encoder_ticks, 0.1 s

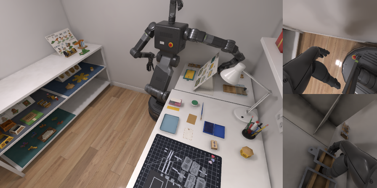R joints 58 63 -98 45 -42 80 41, 326 -523 782, -1 1 -100, -24 97 2, 54, tips 15 12 125, 24 81 125, 6 81 125, -10 40 66, -22 39 60. L joints -45 21 1 113 11 -70 73, 68 298 656, -29 -45 -85, -34 -78 53, 96, tips 15 12 123, 21 -106 124, 4 -106 125, -13 -107 122, -28 -104 102. Torso joints 361. Base. Camera -1271 -694 1710, 55 50 -67, 63 -77 -6
2705,2768,930,2559,1568,2963,2515,54,15,12,125,24,81,125,6,81,125,-10,40,66,-22,39,60,1536,2286,2064,3336,2168,1253,2882,96,15,12,123,21,-106,124,4,-106,125,-13,-107,122,-28,-104,102,361,0,0,2048

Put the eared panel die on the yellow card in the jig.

2705,2768,930,2559,1568,2963,2515,52,15,16,125,24,79,125,6,80,125,-10,40,65,-22,39,59,1536,2286,2064,3336,2168,1253,2882,96,15,12,123,21,-106,124,4,-106,125,-13,-107,122,-28,-104,102,361,0,0,2048
